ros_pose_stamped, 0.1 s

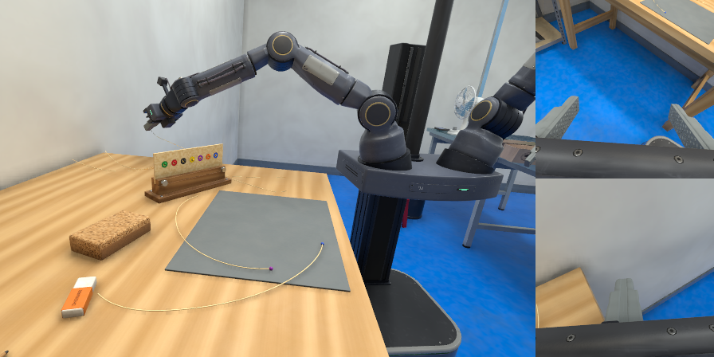R -115 -920 894, -50 -65 -57, -79 61 0, 0. L 407 76 938, 32 -73 -60, -88 -46 10, 110. Camera 963 -636 1077, -94 12 -31, 11 99 7
right_pose: {position: {x: -0.1152, y: -0.9200, z: 0.8945}, orientation: {x: 0.393, y: -0.795, z: 0.204, w: 0.414}}
right_gripper: {position: 0.0000}
left_pose: {position: {x: 0.4072, y: 0.0763, z: 0.9376}, orientation: {x: 0.776, y: -0.446, z: 0.357, w: 0.267}}
left_gripper: {position: 0.1100}

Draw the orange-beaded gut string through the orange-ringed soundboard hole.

right_pose: {position: {x: -0.1176, y: -0.9217, z: 0.8944}, orientation: {x: 0.393, y: -0.795, z: 0.205, w: 0.415}}
left_pose: {position: {x: 0.4074, y: 0.0762, z: 0.9375}, orientation: {x: 0.776, y: -0.446, z: 0.357, w: 0.267}}
